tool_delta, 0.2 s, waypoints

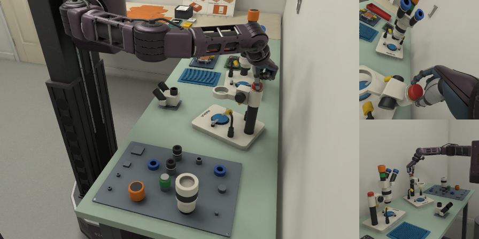R 250 440 801, -4 100 -1, 75 3 66, 8, tips -2 25 105, 28 53 105, 6 38 58, -8 35 52, -19 34 47. Base. Camera 651, 0 59 81, 100 0 0

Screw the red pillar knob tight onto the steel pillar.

R500500500500500500492t508509499i494491498m500500499l500500500 B500500500
